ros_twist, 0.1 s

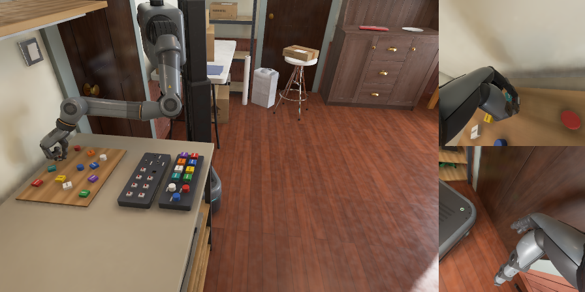R 28 -368 568, -25 1 -97, 97 0 -25, 96, tips 17 -13 122, 29 106 123, 6 107 125, -18 107 121. L 559 369 845, 1 0 -100, -97 -23 -1, 3, tips 16 -32 123, 25 -59 125, 6 -44 70, -13 -40 62. Base. Camera 271 1337 1468, -30 -76 -58, -93 36 1

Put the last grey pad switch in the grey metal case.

right_twist: {linear: {x: 0.000, y: 0.000, z: 0.000}, angular: {x: 0.00, y: 0.00, z: 0.00}}
right_gripper: {position: 0.096}
right_thumb: {thumb_x: 0.000, thumb_y: 0.000, thumb_z: 0.000}
right_index: {index_x: 0.000, index_y: 0.000, index_z: 0.000}
right_middle: {middle_x: 0.000, middle_y: 0.000, middle_z: 0.000}
right_ring: {ring_x: 0.000, ring_y: 0.000, ring_z: 0.000}
left_twist: {linear: {x: -0.135, y: 0.078, z: 0.123}, angular: {x: 0.00, y: -0.01, z: 0.46}}
left_gripper: {position: 0.000}
left_thumb: {thumb_x: 0.000, thumb_y: 0.000, thumb_z: 0.000}
left_index: {index_x: 0.000, index_y: 0.000, index_z: 0.000}
left_middle: {middle_x: 0.000, middle_y: 0.000, middle_z: 0.000}
left_ring: {ring_x: 0.000, ring_y: 0.000, ring_z: 0.000}
cmd_vel: {linear: {x: 0.000, y: 0.000}, angular: {z: 0.00}}
